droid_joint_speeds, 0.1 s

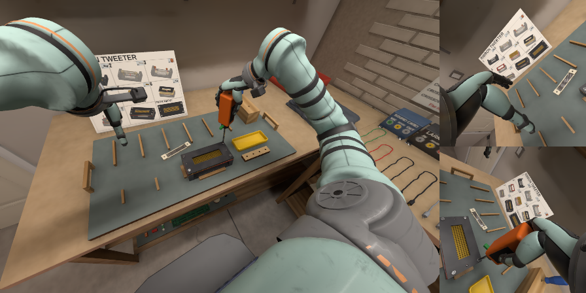R joints 40 67 3 125 115 -114 61, 440 -278 239, 1 1 -100, 91 42 2, 36, tips 12 15 104, 17 63 105, 3 63 105. L joints 110 45 -73 112 108 -110 127, 466 15 258, 0 0 -100, -100 0 0, 81, tips 13 10 103, 18 -89 104, 3 -90 105. Torso joints 235. Base. Camera 130 -42 515, 52 -37 -77, -51 -86 7

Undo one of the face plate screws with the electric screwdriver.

[0.00, 0.00, 0.00, 0.00, 0.00, 0.00, 0.00, 0.74, 0.000, 0.000, 0.000, 0.000, 0.000, 0.000, 0.000, 0.000, 0.000, 0.00, 0.00, 0.00, 0.00, 0.00, 0.00, 0.00, 0.00, 0.000, 0.000, 0.000, 0.000, 0.000, 0.000, 0.000, 0.000, 0.000, 0.000, 0.000, 0.000, 0.00]
